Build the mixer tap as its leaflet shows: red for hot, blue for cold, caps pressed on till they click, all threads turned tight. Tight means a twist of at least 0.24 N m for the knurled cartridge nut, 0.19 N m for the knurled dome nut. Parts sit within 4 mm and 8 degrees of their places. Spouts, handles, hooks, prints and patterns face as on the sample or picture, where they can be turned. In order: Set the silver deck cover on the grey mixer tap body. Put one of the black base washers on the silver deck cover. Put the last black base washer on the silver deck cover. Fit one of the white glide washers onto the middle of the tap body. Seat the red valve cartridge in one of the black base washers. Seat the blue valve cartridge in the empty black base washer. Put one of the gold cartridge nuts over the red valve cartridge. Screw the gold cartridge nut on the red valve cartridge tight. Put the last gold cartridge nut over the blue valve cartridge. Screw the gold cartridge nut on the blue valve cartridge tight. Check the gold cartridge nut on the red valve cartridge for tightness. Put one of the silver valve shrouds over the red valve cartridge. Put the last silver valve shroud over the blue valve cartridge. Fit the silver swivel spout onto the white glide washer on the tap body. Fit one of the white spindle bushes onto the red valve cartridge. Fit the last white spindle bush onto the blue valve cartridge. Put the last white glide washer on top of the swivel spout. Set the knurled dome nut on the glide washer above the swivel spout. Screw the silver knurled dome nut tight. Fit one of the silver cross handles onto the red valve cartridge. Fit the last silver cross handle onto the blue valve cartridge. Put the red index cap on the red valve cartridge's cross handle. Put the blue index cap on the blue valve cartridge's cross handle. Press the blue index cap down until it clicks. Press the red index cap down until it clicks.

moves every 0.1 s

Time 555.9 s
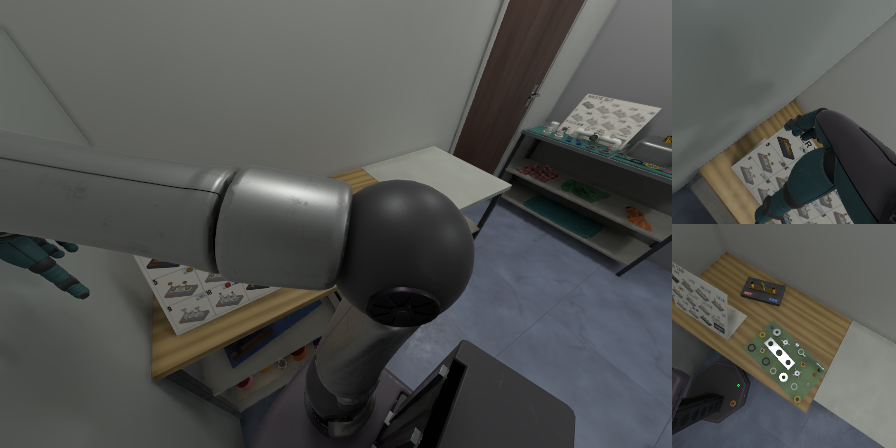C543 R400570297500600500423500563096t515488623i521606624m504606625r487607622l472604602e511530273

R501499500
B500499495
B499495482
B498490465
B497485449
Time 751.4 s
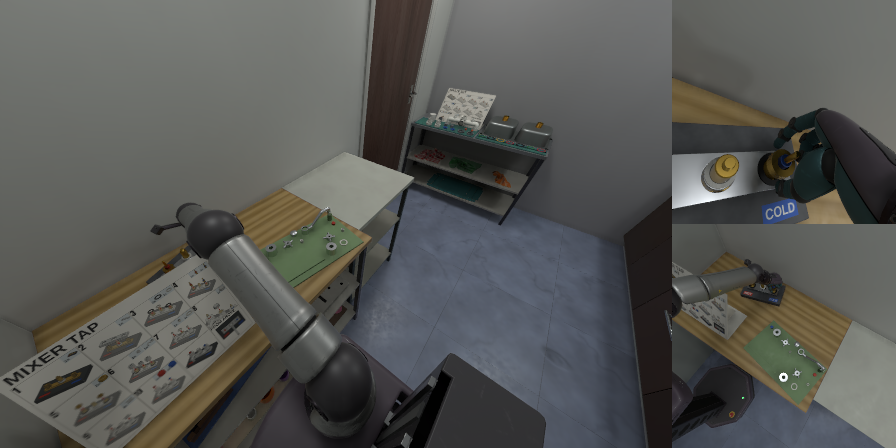C543 R366669408493600497442498581018t499523625i529569626m507545570r490542561l479541556e444582331

Rt494510499i507491499
Rt503511500i498490499
Rt509513500i493488498
Rt512509501
Rt512508500i495492497
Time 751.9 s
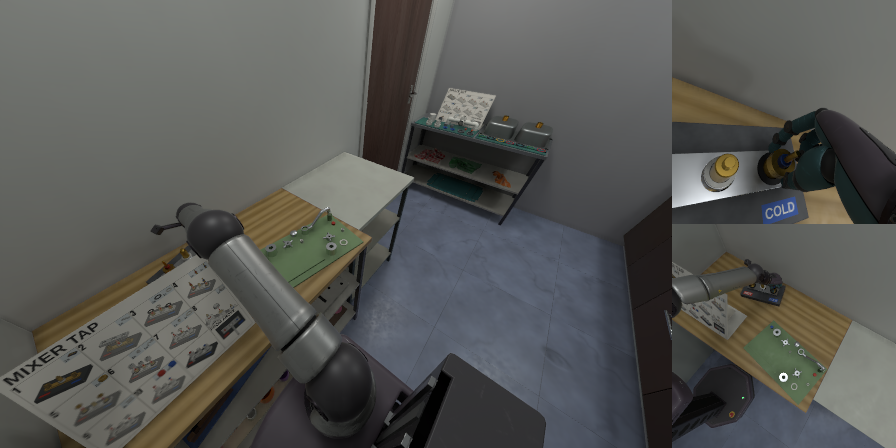C543 R366669408493600497442498581006t497531625i530560625m507545570r490542561l479541556e444582331

Rt512508500i494493497
Rt512509499i493493497
Rt513509498i492493496
Rt514510497i493492496
Rt514511497i493491496
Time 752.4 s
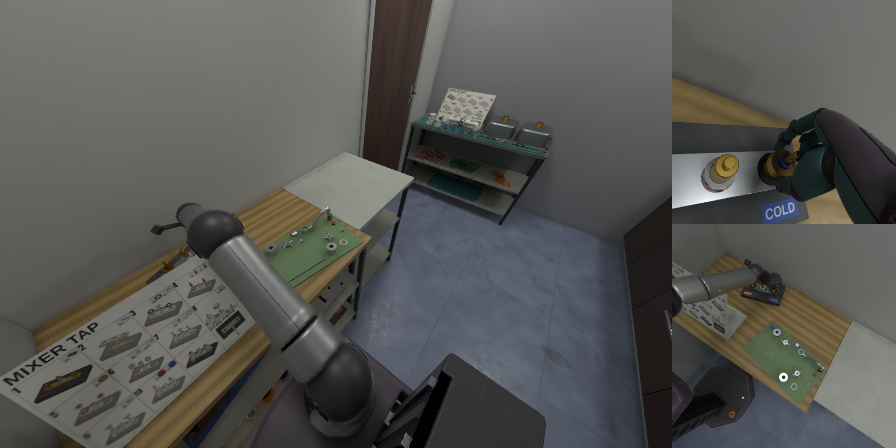C543 R366669408493600497442498581015t505525625i523566625m507545569r490542561l479541556e444582331

Rt513512497i494490497
Rt511513497i495489497
Rt505500499i496501500
Rt503498499i498503500
Rt501496500i499505500
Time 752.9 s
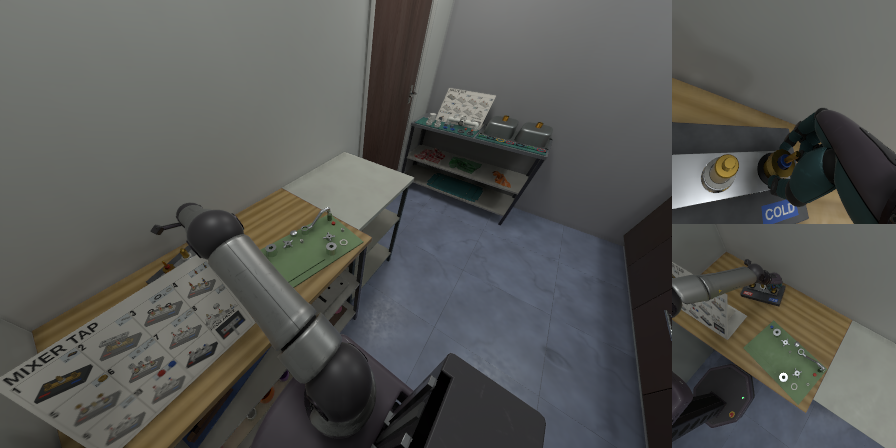C543 R366669408493600497442498581020t514522624i515570625m507545569r490542561l479541556e444582331

Rt498497500i502503500
Rt491500500i508500500
R501500500t485505500i515495500
Rt484509500i516492500
Rt490509500i510491500
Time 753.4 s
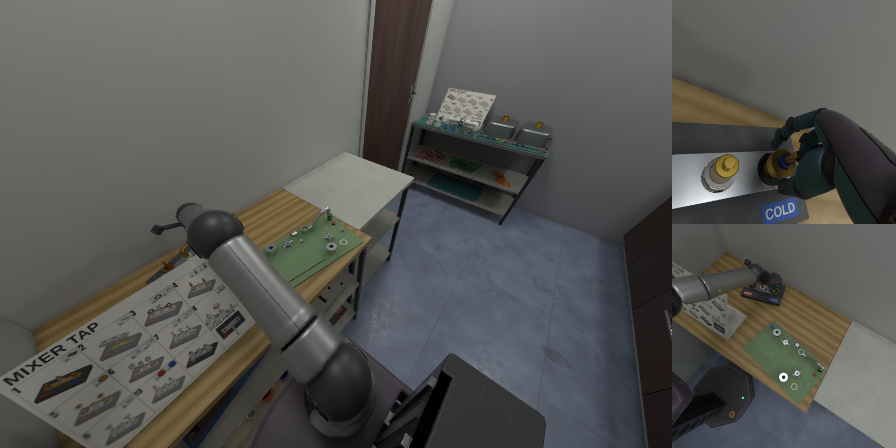C543 R366669408493600497442498581017t499524625i530568626m507545569r490542561l479541556e444582331

Rt499510500i501491499
Rt507512500i494488498
Rt510513499i492488496
Rt512509500i494492497
Rt512508500
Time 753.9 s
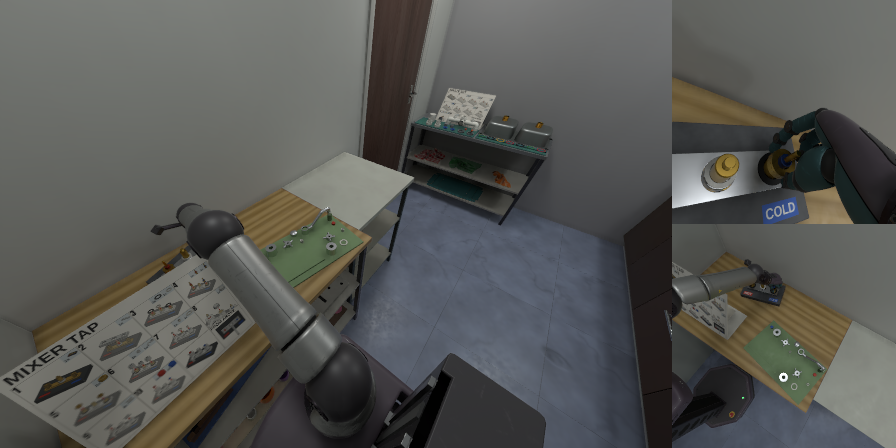C543 R366670409493600497442498581007t498530625i530560625m507545569r490542561l479541556e444582331

Rt513508499i494493497
Rt513509499i493493497
Rt513510498i492493497
Rt513511497i492492496
Rt513512496i493491496
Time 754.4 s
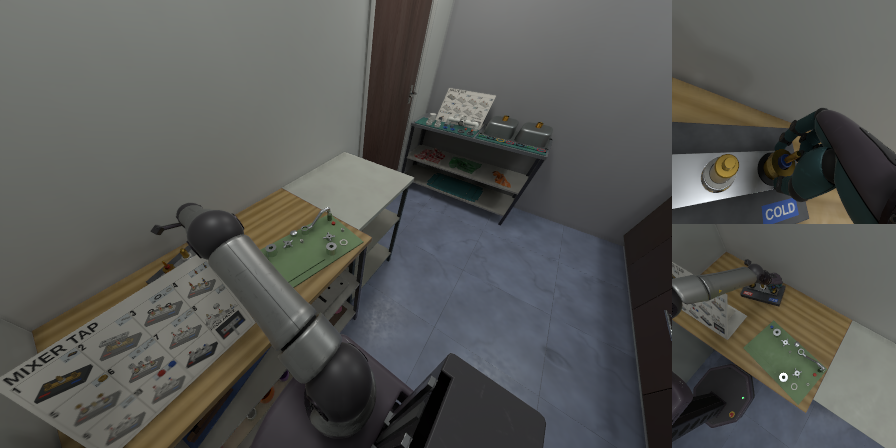C543 R366670409493600497442498581016t507524625i521566625m507545569r490542561l479541556e444582331

Rt512513496i495489496
Ri497489497
R501498499t502500499i497502500
Rt501497499i499505500
Rt499497500i500505500
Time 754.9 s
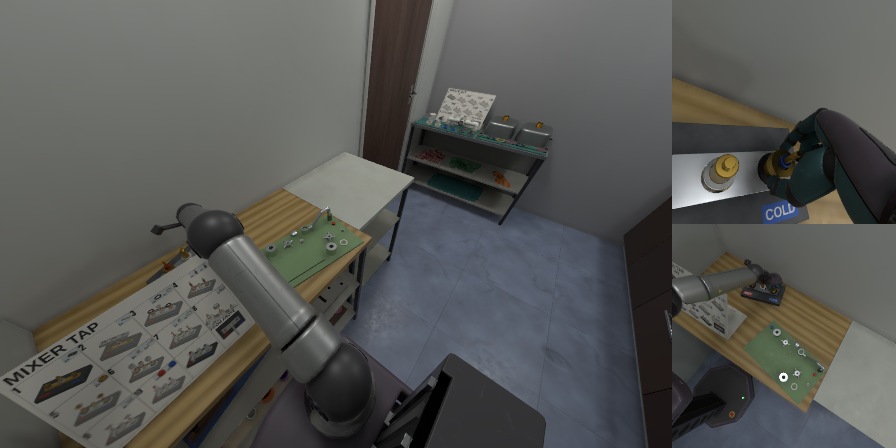C543 R366670408493600497442498581021t514521624i515571625m507545570r490542561l479541556e444582331

Rt494498500i506502500
Rt487502500i512498500
Rt483507500i516493500
Rt486509500i513492500
Rt495510500i505491500
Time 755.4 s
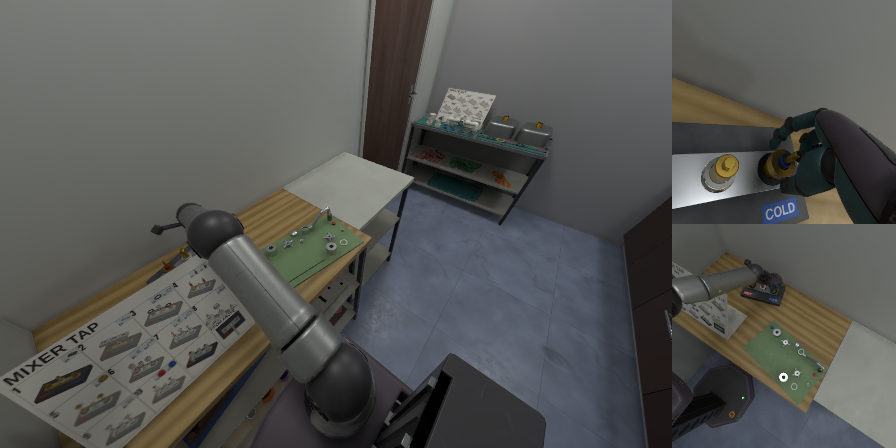C543 R366669408493600497442498581013t495527624i533565625m507545570r490542561l479541556e444582331

Rt505512500i497489498
Rt510513500i492487497
Rt512509500
Rt512508500i495493498
Rt512508499i494493497
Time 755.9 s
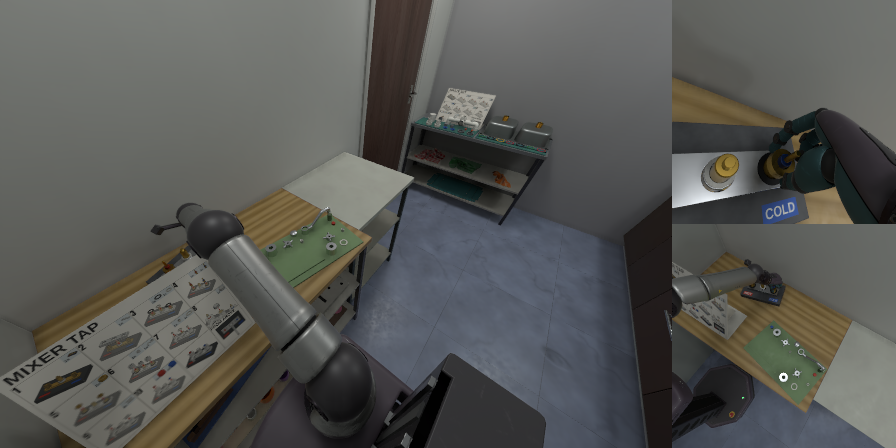C543 R366670409493600497442498581008t499529625i530560625m507545570r490542561l479541556e444582331

Rt512509499i493493497
Rt513510498i492493497
Rt514511497i493493496
Rt514512497i493492496
Rt513513497i494490497
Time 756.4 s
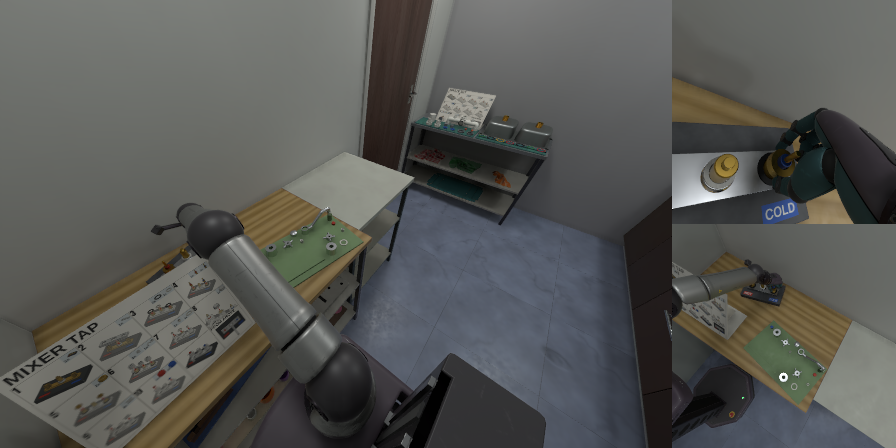C543 R366670409493600497442498581016t509524625i520567625m507545569r490542561l479541556e444582331

Ri495489497
Rt504500499i496501500
Rt502498499i499504500
Rt501496499i500505500
Rt497498500i503503500
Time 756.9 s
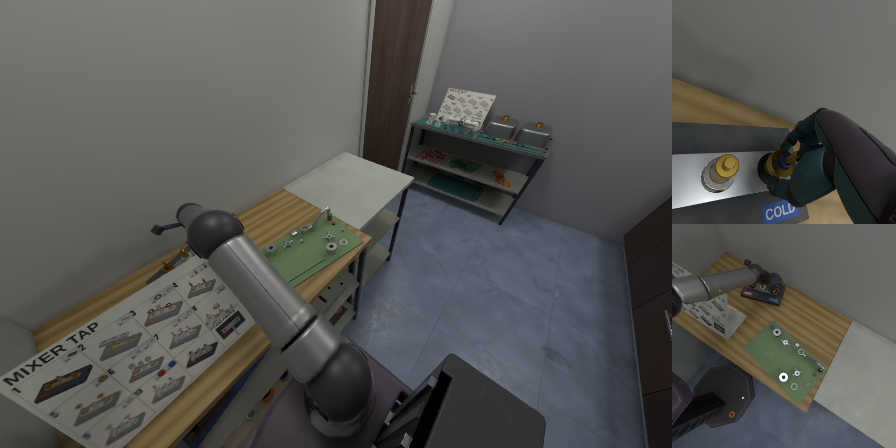C543 R366669408493600497442498581023t514521624i515572625m507545570r490542561l479541556e444582331

Rt490500500i510500500
Rt484506500i516495500
Rt484509500i515491500
Rt491510500i508491500
Rt501511500i499490499
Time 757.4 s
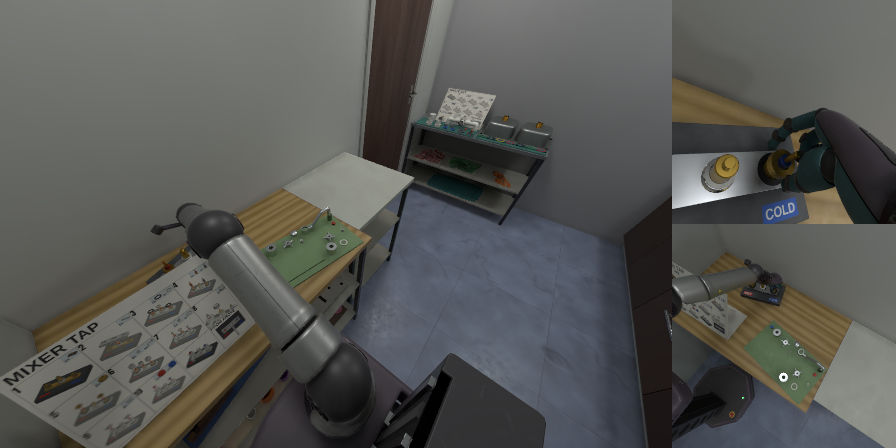C543 R366669408493600497442498581012t495528624i533564625m507545570r490542561l479541556e444582331

Rt509513500i494488497
Rt511513499i493488496
Rt512508500i494492497
hold
Rt513508499i493493497
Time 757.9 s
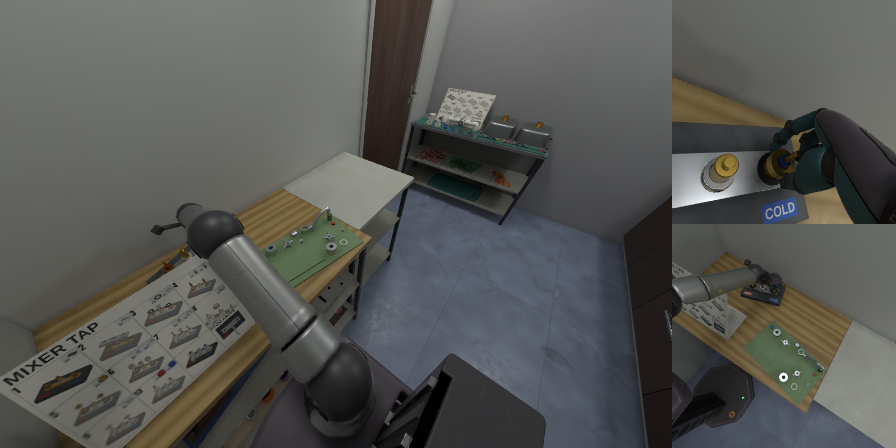C543 R366670409493600497442498581008t499529625i529561625m507545570r490542561l479541556e444582331

Rt513509499i492493497
Rt514509498i492493497
Rt514511497i493492496
Rt514512496i494490496
Ri495489497
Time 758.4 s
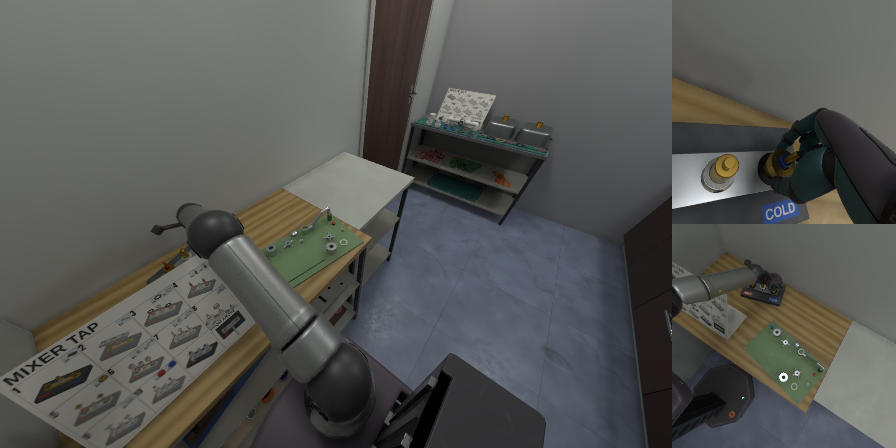C543 R366670408493600497442498581016t509524625i520567625m507545569r490542561l479541556e444582331

R501499499t509514497
Rt502499500i497502500
Rt501496500i499505500
Rt499496500i501505500
Rt493499500i507502500
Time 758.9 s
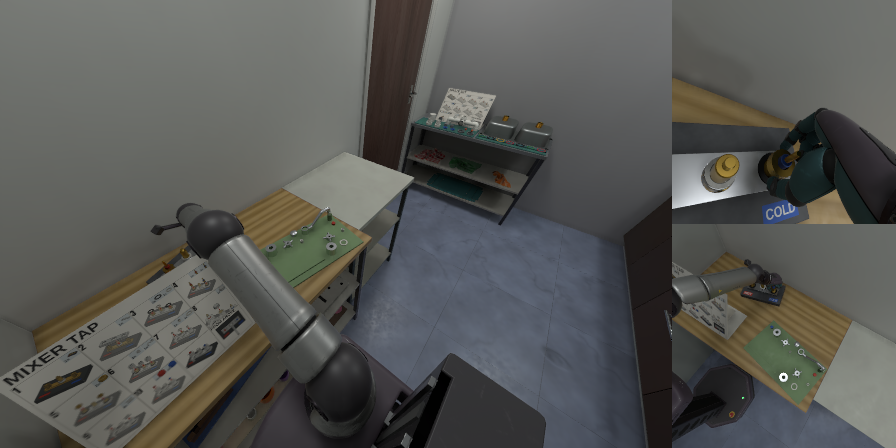C543 R366670408493600497442498581023t513520625i516572625m507545570r490542561l479541556e444582331

Rt486503500i514497500
Rt483508500i516492500
Rt488510499i511491499
Rt497510500i503491499
Rt506512500i496489498
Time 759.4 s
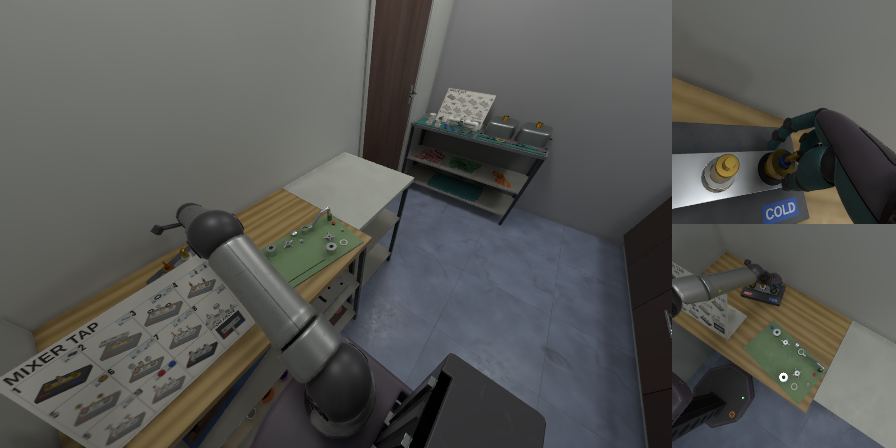C543 R366670408493600497442498581008t495529625i533561625m507545570r490542561l479541556e444582331

Rt510513499i492488497
Rt512509500i494492498
hold
Rt512508499i494493497
Rt512509499i493493497
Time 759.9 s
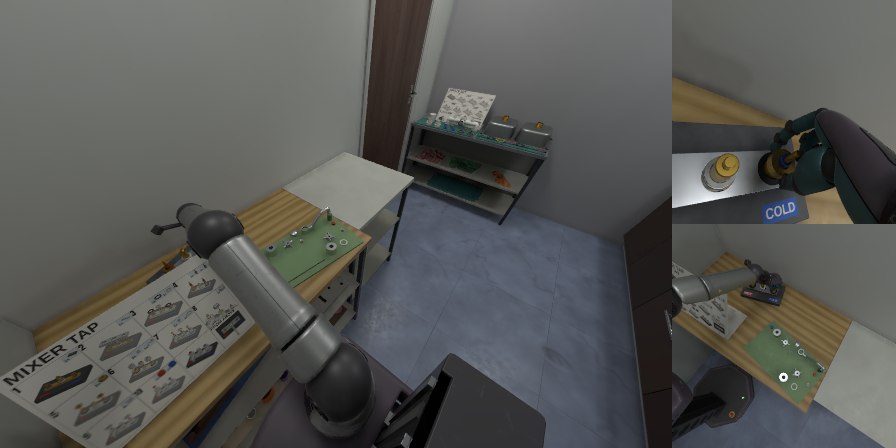C543 R366670408493600497442498581010t500528625i528562625m507545570r490542561l479541556e444582331

Rt513509498i492493497
Rt514511497i493492496
Rt513512497i493491497
Rt512513497i494490497
Rt510514496i496489497
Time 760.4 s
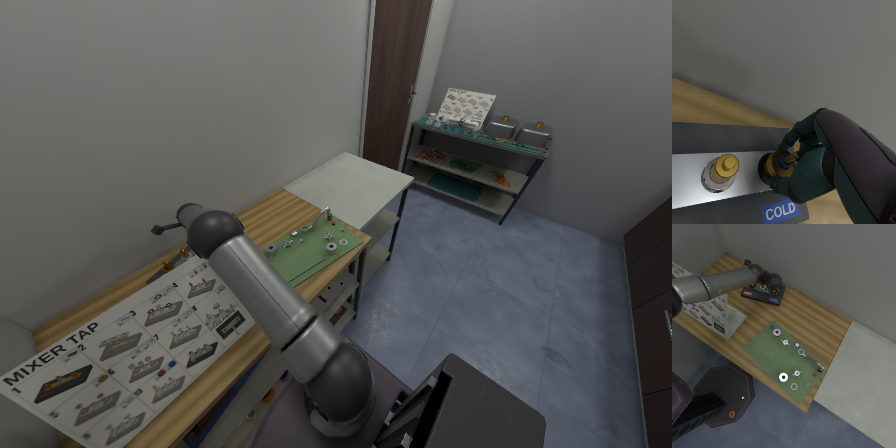C543 R366670409493600497442498581017t512524625i517567625m507545569r490542561l479541556e444582331

Rt504500499i497502500
Rt501497499i499504500
Rt500497500i500505500
Rt495498500i504503500
Rt488501500i511499500
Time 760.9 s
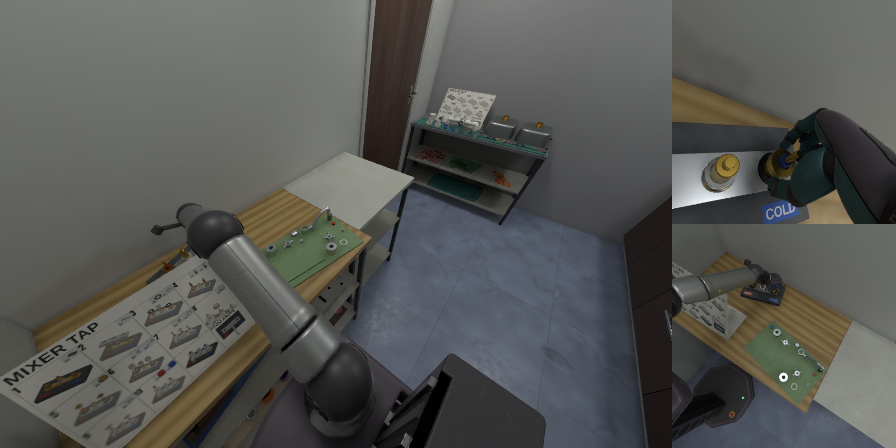C543 R366670408493600497442498581023t511520625i518572625m507545570r490542561l479541556e444582331

Rt484506500i516494500
Rt485509500i514491500
Rt493510500i506491499
Rt503512500i498490498
Rt510513500i493488497
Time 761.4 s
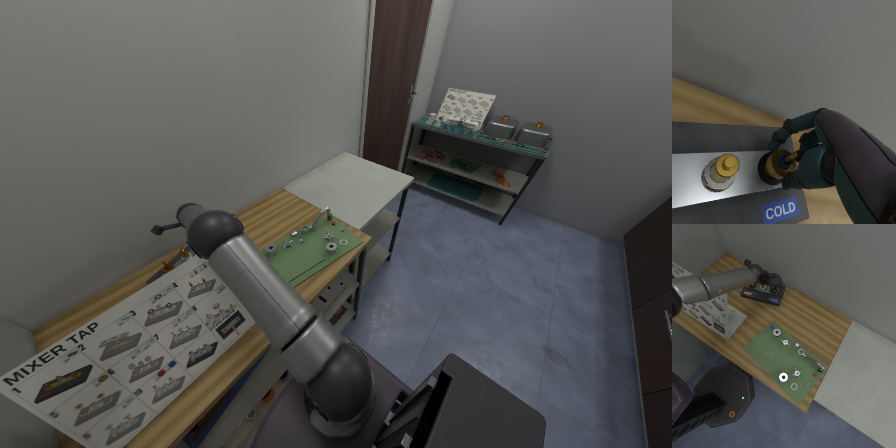C543 R366670408493600497442498581008t495530624i532561625m507545570r490542561l479541556e444582331

Rt513509500i494491498
hold
Rt512508499i494492497
Rt512508499i493493497
Rt513509498i493493496
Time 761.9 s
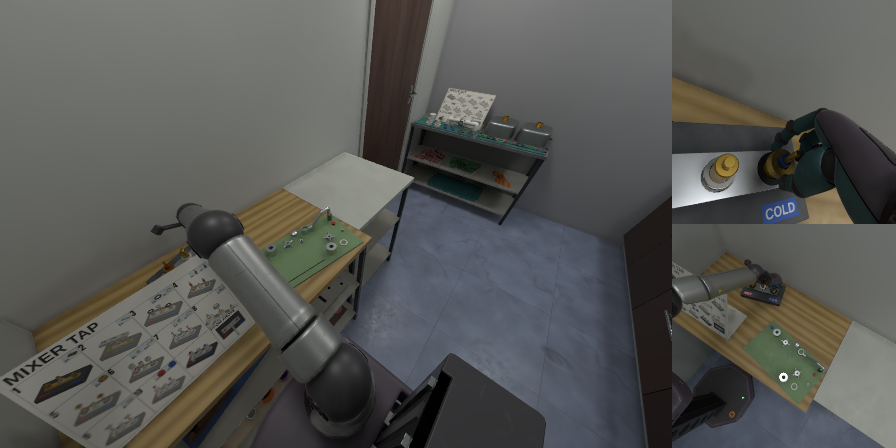C543 R366670408493600497442498581011t501528625i527563625m507545570r490542561l479541556e444582331

Rt514510498i493492497
Rt514511497i493491496
Rt513512497i493490497
Rt512513497i495489497
Rt505500500i495501500
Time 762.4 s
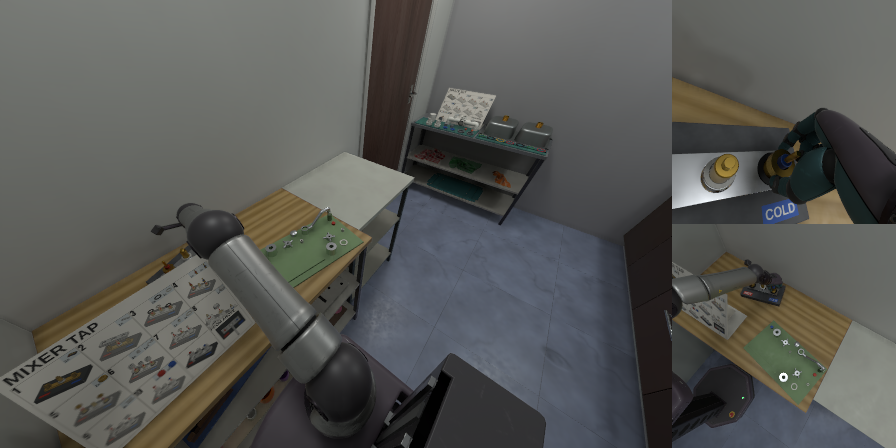C543 R366670408493600498442498581017t512524625i516568625m507545569r490542561l479541556e444582331

R501499499t503498500i498503500
Rt501496500i499505500
Rt498497500i502503500
Rt491500500i508500500
Rt485505500i515495500
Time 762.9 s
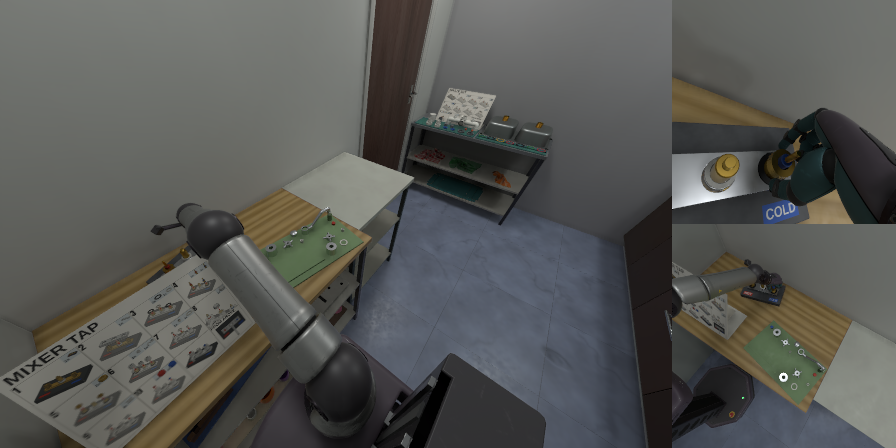C543 R366670408493600497442498581023t508521625i521572626m507545569r490542561l479541556e444582331

Rt484509499i516492499
Rt490509499i510491499
Rt499510500i501491499
Rt507512500i494489498
Rt511513499i493488497
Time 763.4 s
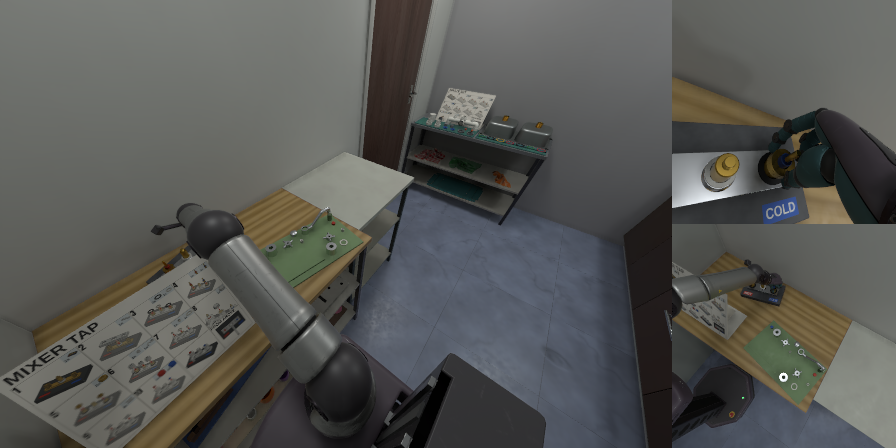C543 R366670408493600497442498581006t496531625i531560625m507545569r490542561l479541556e444582331

Rt512509500i495492498
Rt512508500i495493498
Rt512508499i493493497
Rt513509499i493493497
Rt513509498i492493497
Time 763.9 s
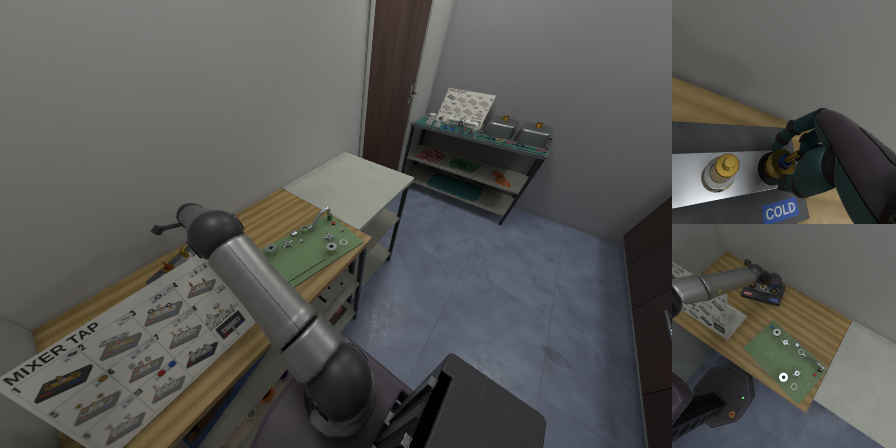C543 R366670408493600497442498581012t502527625i526563625m507545569r490542561l479541556e444582331

Rt514511497i493492496
Rt513512496i493491496
Rt512513497i494490497
hold
Rt503500499i497502500
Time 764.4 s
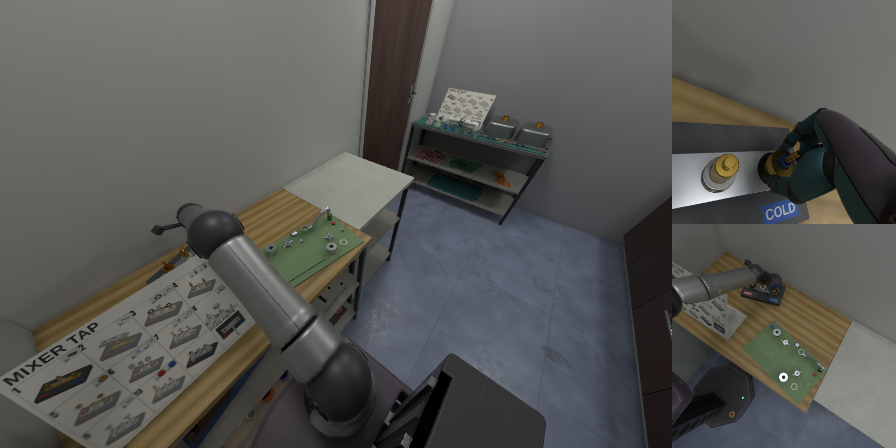C543 R366670409493600498442498581018t514524625i515568625m507545569r490542561l479541556e444582331

Rt501497499i499505500
Rt499496500i500505500
Rt494498500i506502500
R501500500t487502500i513498500
Rt483508500i516493500
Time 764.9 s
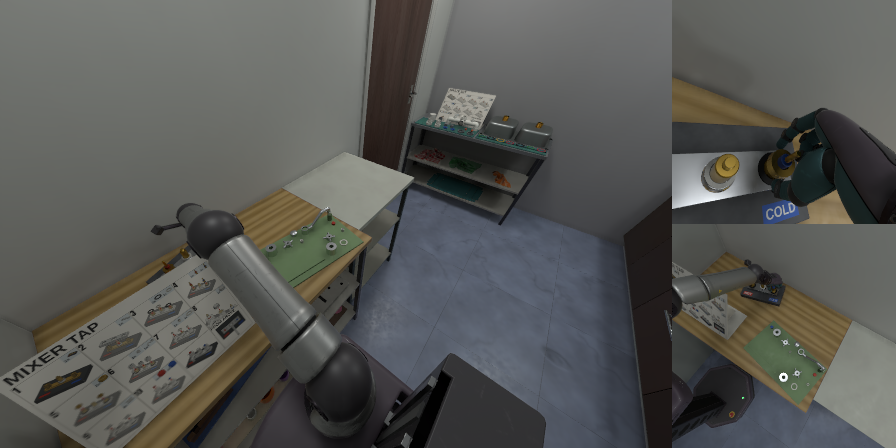C543 R366670408493600497442498581021t504521625i525571625m507545569r490542561l479541556e444582331

Rt486509500i513491500
Rt495510499i504491499
Rt505512500i496489498
Rt510513500i492488497
Rt512509500
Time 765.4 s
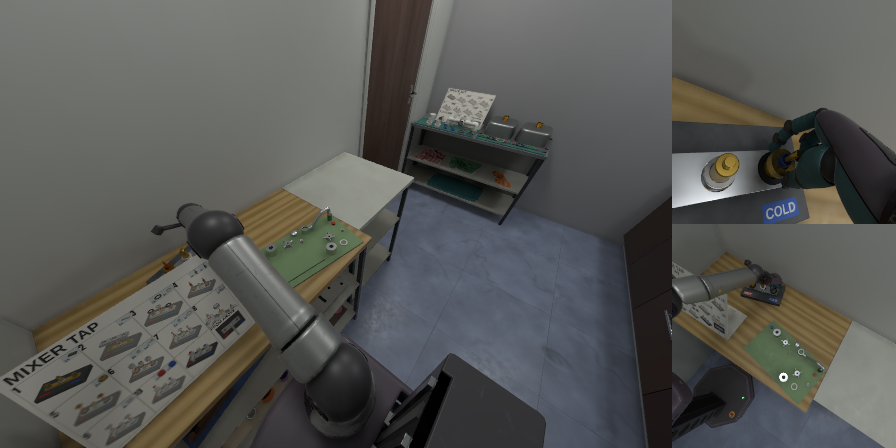C543 R366670409493600497442498581006t497531625i530560625m507545569r490542561l479541556e444582331

Rt512508500i495492498
Rt512508499i494493497
Rt513509499
Rt514510498i493493496
Rt514510498i493492497
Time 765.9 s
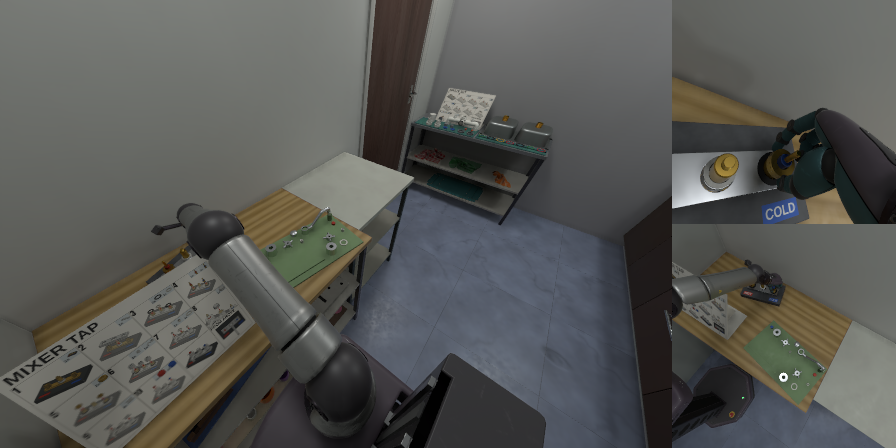C543 R366670409493600497442498581013t503526625i525564625m507545569r490542561l479541556e444582331

Rt514511497i492492497
Rt513513497i493490497
Rt511514497
Rt505500499i497502500
Rt502498499i498504500
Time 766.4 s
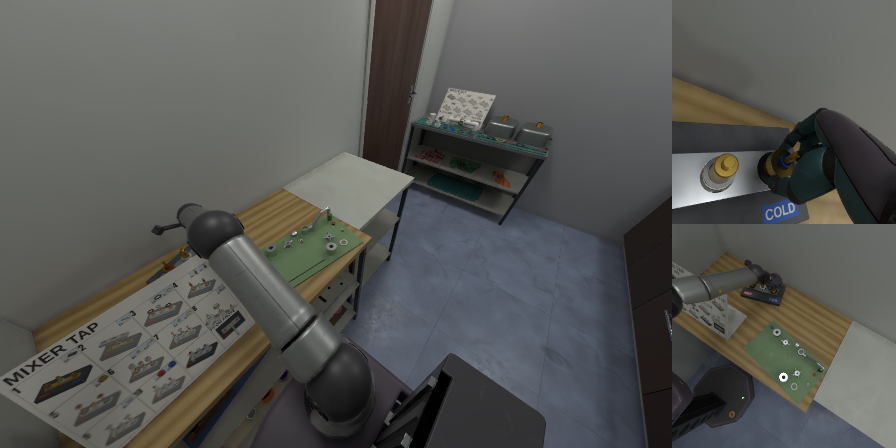C543 R366670409493600498442498581018t513523625i516568625m507545569r490542561l479541556e444582331

Rt501497499i499505500
Rt497498500i503503500
Rt490500500i510500500
Rt484505500i515495500
Rt484509500i515492500
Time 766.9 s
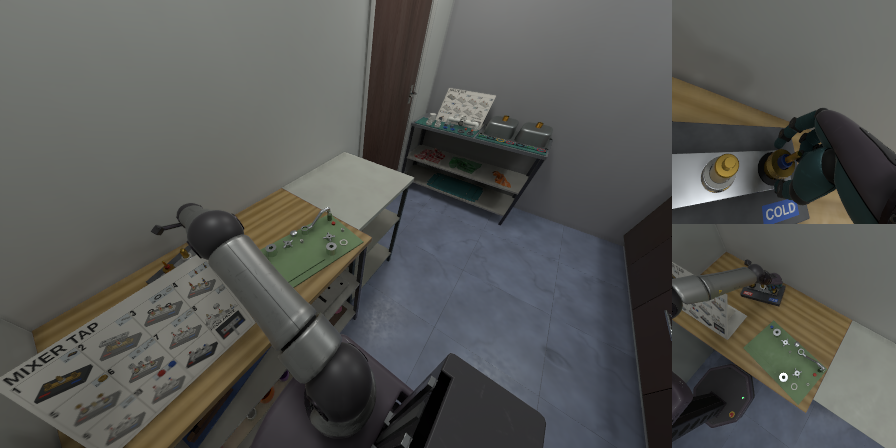C543 R366670409493600497442498581019t500523624i528569626m507545569r490542561l479541556e444582331

Rt491510500i508491500
Rt502511500i500490498
Rt509513500i494488497
Rt511513500i493488497
Rt512508500i494492498
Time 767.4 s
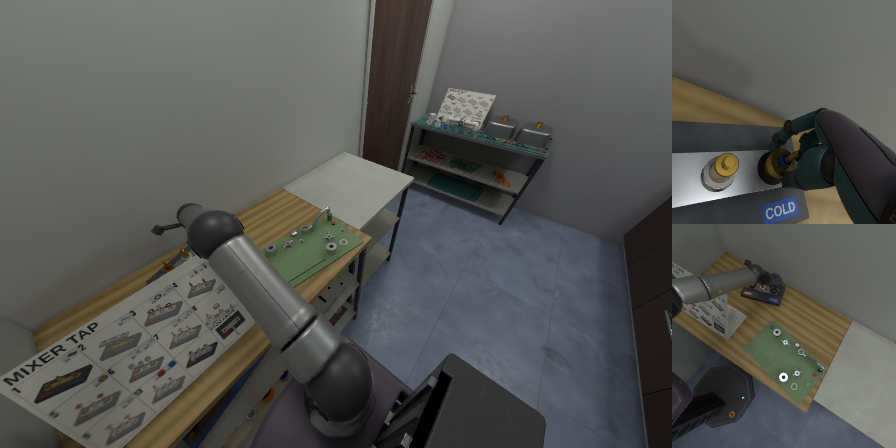C543 R366670409493600497442498581006t497531625i531560625m507545569r490542561l479541556e444582331

R500499499t512507500i494493497
Rt513508499i493493497
Rt514509498i493493496
Rt514509498i492492497
Rt514510497i492492496
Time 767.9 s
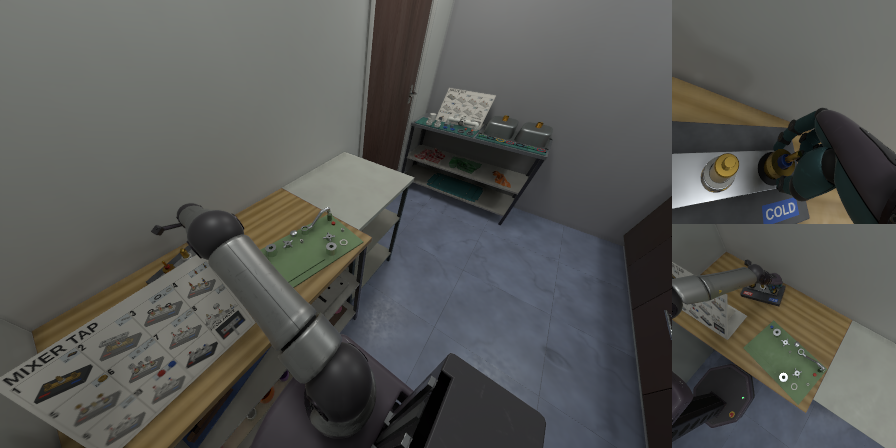C543 R366670409493600497442498581014t504526625i523565625m507545569r490542561l479541556e444582331

Rt513512497i493490497
Rt512513497i495489497
Rt510514497
Rt503499500i498502500
Rt502496500i500505500
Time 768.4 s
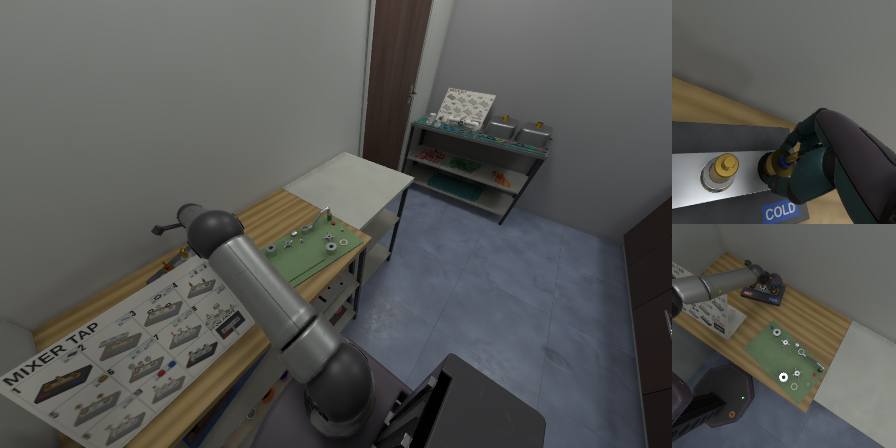C543 R366670408492600497442498581019t513522625i515569625m507545569r490542561l479541556e444582331

Rt499496500i501504500
Rt493499500i507502500
Rt486503500i514497500
Rt483508500i516492500
Rt488510499i511491499
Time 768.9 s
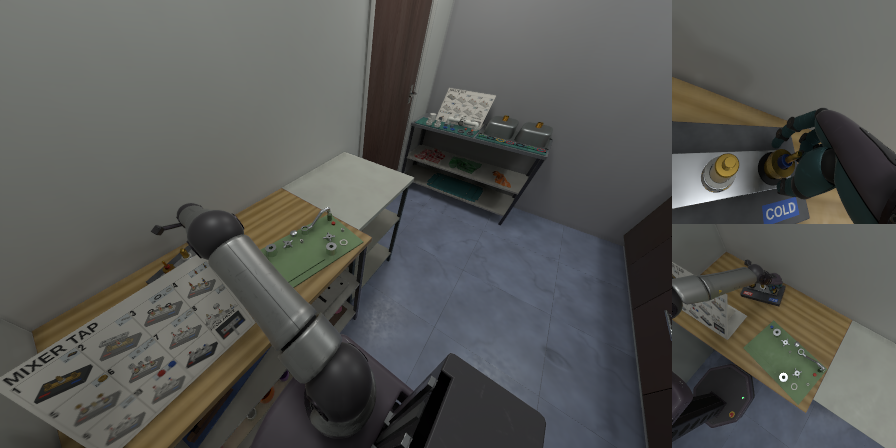C543 R366670408493600497442498581016t497524625i531567626m507545570r490542561l479541556e444582331

Rt498511499i503491499
Rt507512500i496489498
Rt511513499i493488497
Rt512509500i494492498
Rt511508500
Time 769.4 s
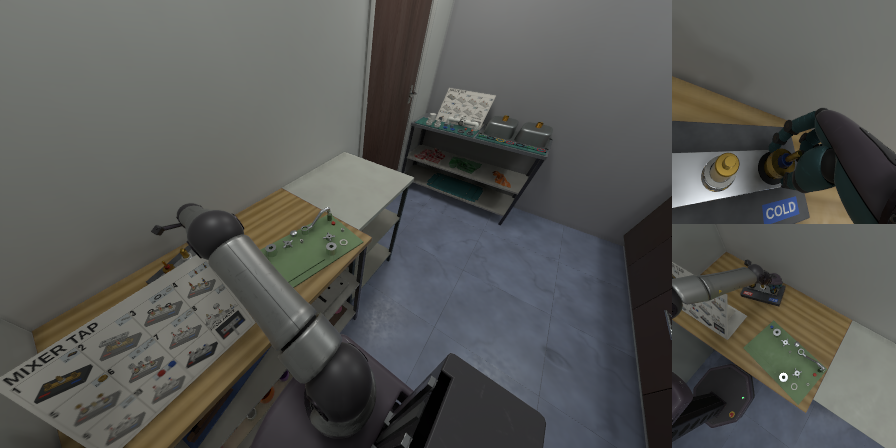C543 R366670408493600497442498581007t498530625i530560625m507545570r490542561l479541556e444582331

Rt512508499i494493497
Rt513508499i493493497
Rt514509498i492493497
Rt514510498i492492497
Rt513512497i492491497
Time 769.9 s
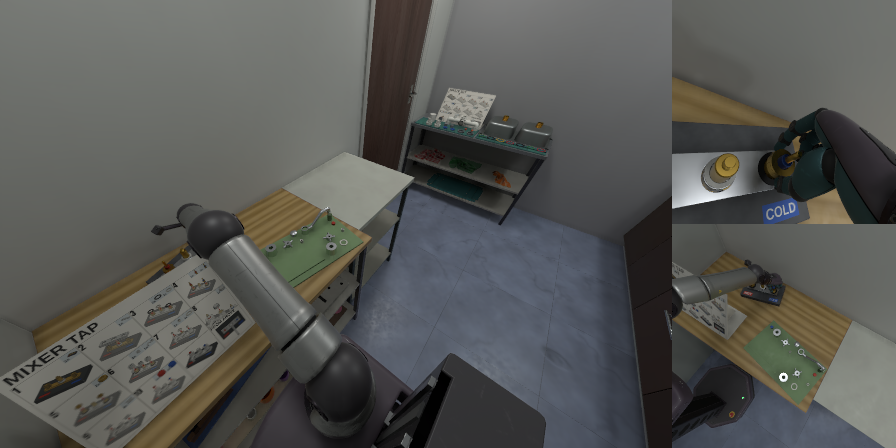C543 R366670408493600497442498581015t506525625i522566626m507545570r490542561l479541556e444582331

Rt512513496i494490496
Rt511514496i496489496
Rt506500500i497502500
Rt504497500i498504500
Rt503496500i499505500
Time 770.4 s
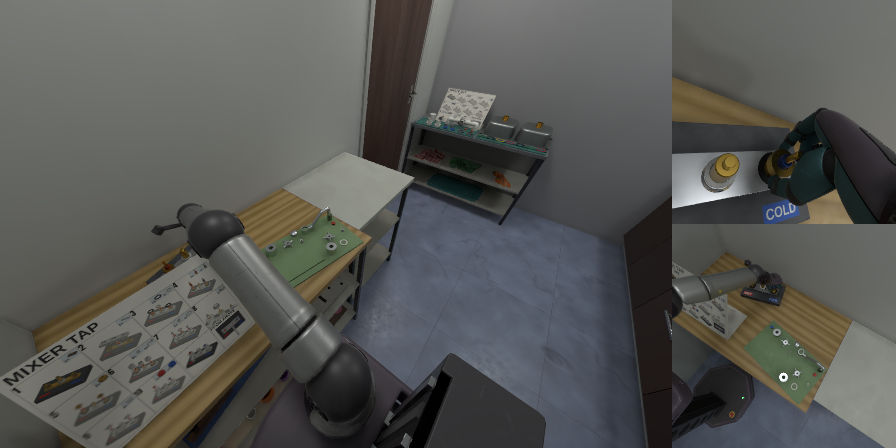C543 R366670408492600497442498581021t514522625i515571625m507545570r490542561l479541556e444582331

Rt496498500i504503500
Rt488501500i511499500
Rt483506500i516494500
Rt485509499i514491500
Rt494510499i507491499
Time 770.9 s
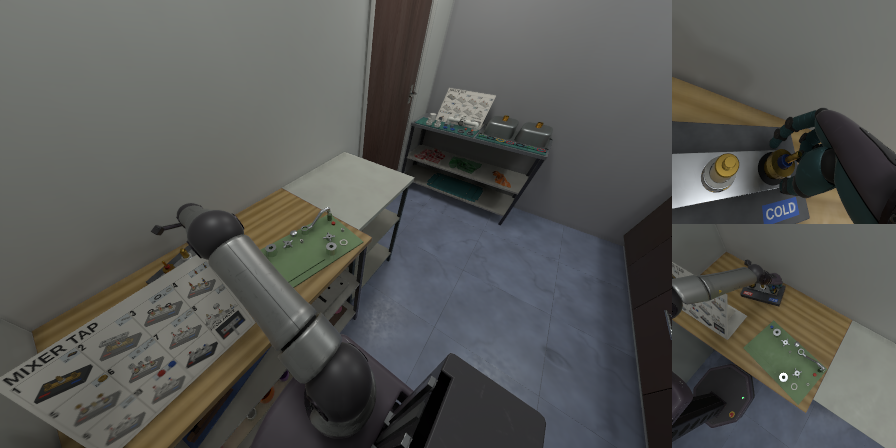C543 R366670408493600497442498581016t497525625i532567626m507545570r490542561l479541556e444582331

Rt503511500i498490498
Rt509513500i493488497
Rt512509501i493491498
hold
Rt512508499i494493497
Rt513508499i494493497
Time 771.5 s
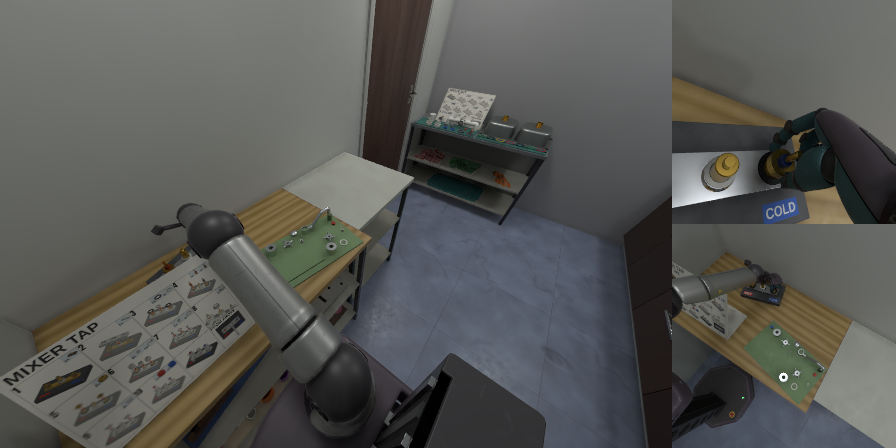C543 R366670408493600497442498581007t498530625i530560625m507545570r490542561l479541556e444582331

Rt514508498i492493496
Rt515508498i492493497
Rt516509498i492492497
Rt517510498i493491497
Rt517511498i494490497
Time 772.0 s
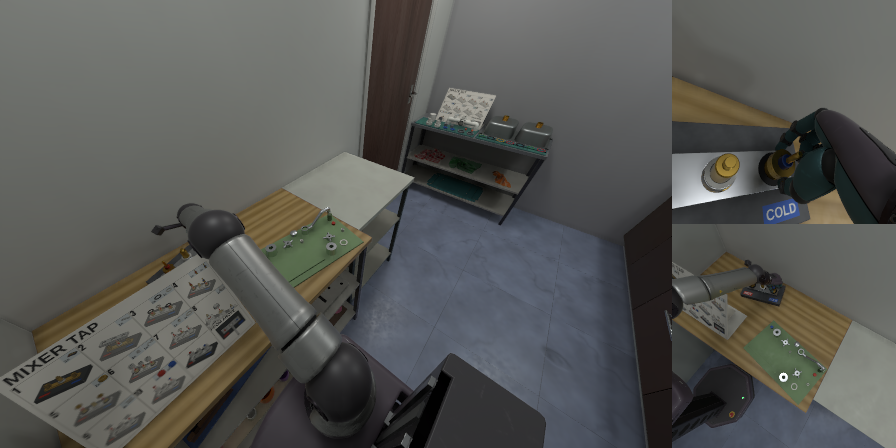C543 R365670408492600497441498581014t502526623i520566625m507545569r490542561l479541556e444582331

R501499499t513511498
Rt511507499i497494498
Rt510499500i499502499
Rt510495501i499506500
hold
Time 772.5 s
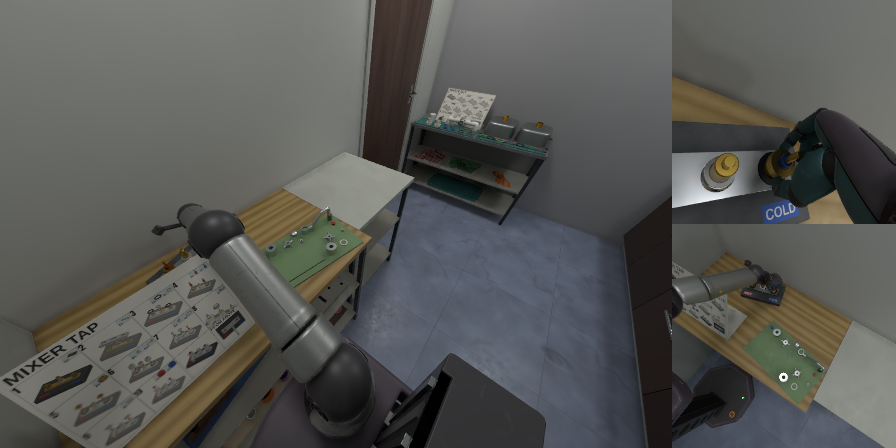C543 R366670408492600497442498581020t511522624i515570625m507545569r490542561l479541556e444582331

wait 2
Rt500499500
Rt500501500
Rt501500500m500499503r500500502l500499501
Rm500499504l500498503
Rt500499500i500501500m500499504
R501496499t500497500i500503500m499500503r499500502l500500502
R501490499m499500503
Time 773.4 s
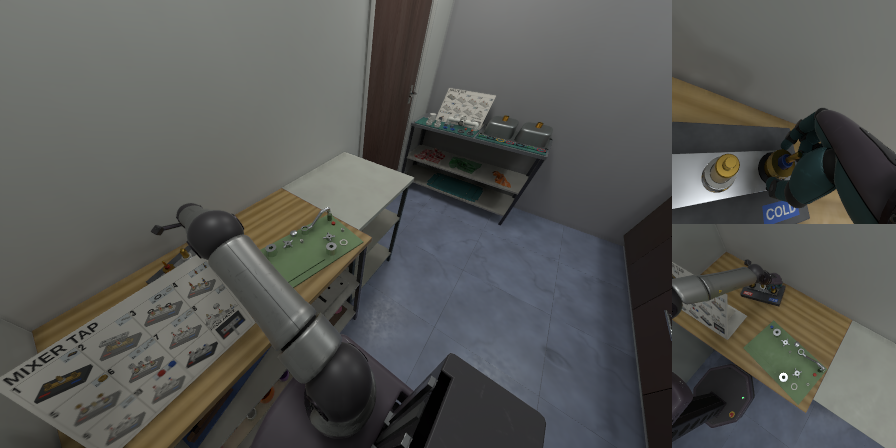C543 R365670408493600497442498581025t515519624i515575625m506543574r490542564l478539559e444582331

R501478500r500499501
R501465500r500499501l501500500
R500460500
R501465499m500500499r500499501
R501476500
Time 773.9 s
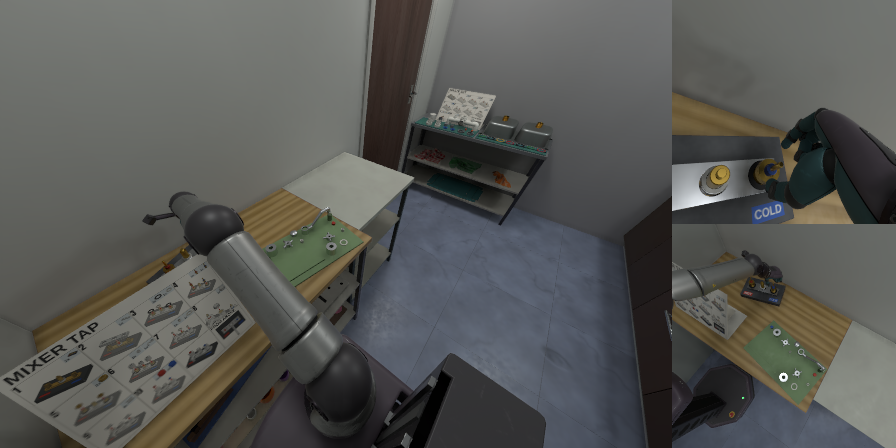C543 R365658408493600497442498581027t515518624i515576625m506543575r490540566l479539560e446577329

R502487500
hold
R502497500
hold
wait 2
Rt500496501i501505501m500500505
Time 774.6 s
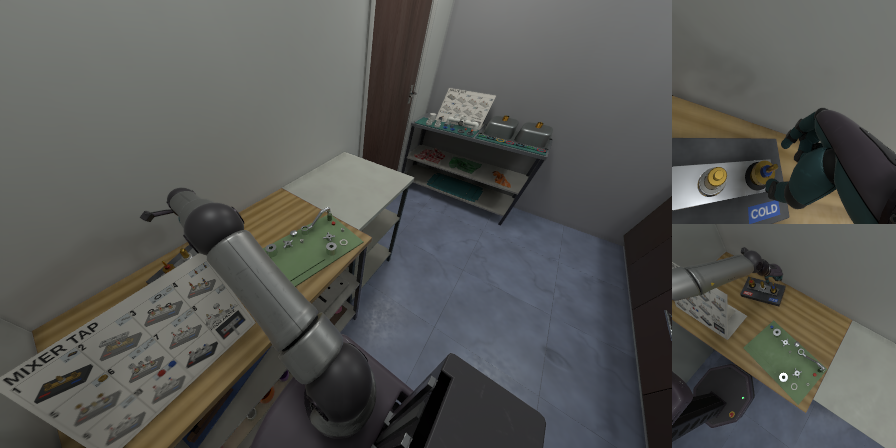C543 R366656409493600497442498581027t515518624i515576625m506543575r490540566l479539560e446576329

Rt500487502i502514502m499507525
Rt500477500i505522500m499532544
Rt501476497i507519498m499557541
Ri506515497m499548522
Ri504508498m503532504
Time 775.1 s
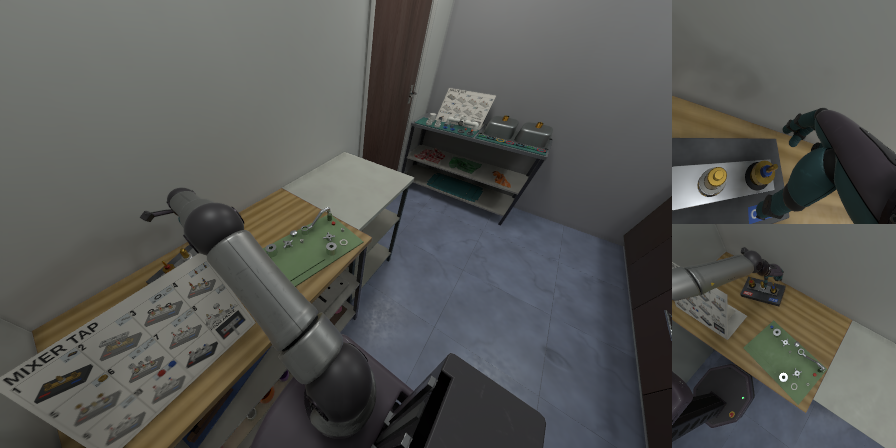C543 R365656409493600497442498581092t515491624i522602625m504593625r490540566l479539560e446576329

Rm502513500
hold
hold
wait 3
R501501499500499500500t500517502i500485502m500489500
R501502499500498500500t500518502i500484502m500488500
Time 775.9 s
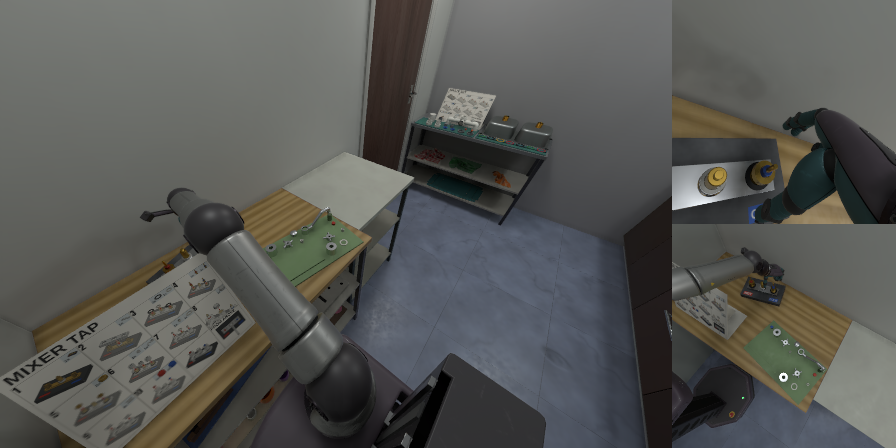C543 R365656408493600497442498581095t515492623i524602625m506603626r490540566l479539560e446576329

R501505499501496499500t500516501i500487501m500489500
R502506500501494499500t500512500i500490500m500488500
R502508500502493498500t500512500i500491500m500488500
R502508500502493498500t500505500i500491500m500488500
R502509499502493498500t500503500i500497500m500494500
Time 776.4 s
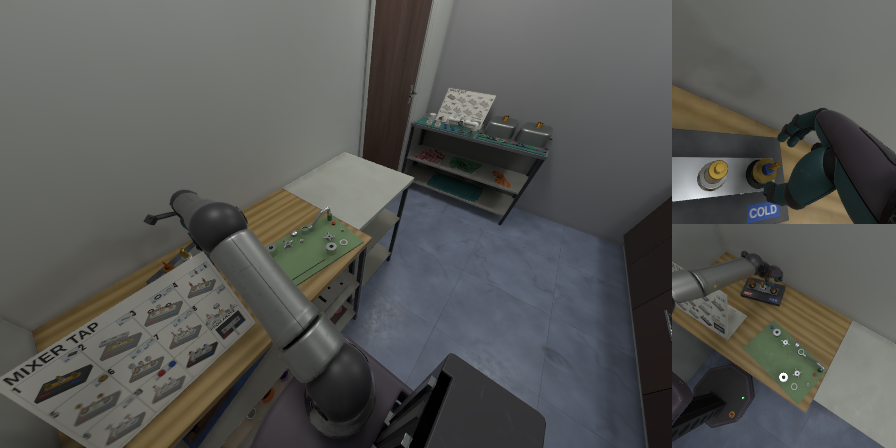C543 R366658408495600498437498577055t515514625i524583626m506584626r490540566l479539560e447577331

R502509499502493499500t500502500i500495500m500495500
R502509500502493499500m500496500
R502509499502493499500i500497499m500498499
R502509499502493498500t500507499i500495499m500495499r500500498l500500498
R502509499501493498500t500502500i500498500m500498500r500500499l500500499
